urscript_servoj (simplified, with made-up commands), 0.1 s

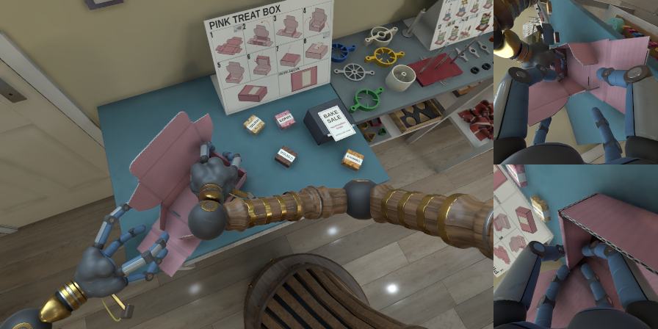R joints 25 25 -75 107 -28 -112 -31, 661 -107 56, 57 -52 -64, 47 84 -27, 40, tips 0 -30 179, 30 0 179, 0 30 179, -34 1 180. L joints 40 15 -25 97 76 -107 -30, 613 169 83, 6 -91 -41, -73 24 -64, 142, tips 0 65 179, 62 0 179, 0 -96 179, -62 0 179. Torso joints 361. Base. Camera 388 53 763, 26 -28 -93, -71 -71 2
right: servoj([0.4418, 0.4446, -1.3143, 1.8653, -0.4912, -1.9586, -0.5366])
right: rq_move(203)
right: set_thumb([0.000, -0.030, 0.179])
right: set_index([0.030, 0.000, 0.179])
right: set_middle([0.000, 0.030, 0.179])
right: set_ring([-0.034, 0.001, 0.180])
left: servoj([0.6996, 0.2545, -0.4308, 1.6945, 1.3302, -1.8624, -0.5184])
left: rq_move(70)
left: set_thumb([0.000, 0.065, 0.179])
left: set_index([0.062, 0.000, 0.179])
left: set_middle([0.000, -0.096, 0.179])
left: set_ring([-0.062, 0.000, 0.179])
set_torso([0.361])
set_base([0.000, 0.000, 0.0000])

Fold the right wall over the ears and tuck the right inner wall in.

right: servoj([0.4320, 0.4459, -1.2992, 1.8405, -0.4434, -1.9612, -0.5563])
right: rq_move(223)
right: set_thumb([0.000, -0.025, 0.177])
right: set_index([0.035, -0.009, 0.181])
right: set_ring([0.009, 0.021, 0.153])
left: servoj([0.6985, 0.2570, -0.4311, 1.6931, 1.3311, -1.8619, -0.5162])
left: rq_move(114)
left: set_thumb([0.000, 0.048, 0.176])
left: set_index([0.040, 0.000, 0.174])
left: set_middle([0.000, -0.069, 0.181])
left: set_ring([-0.040, 0.000, 0.174])
set_torso([0.360])
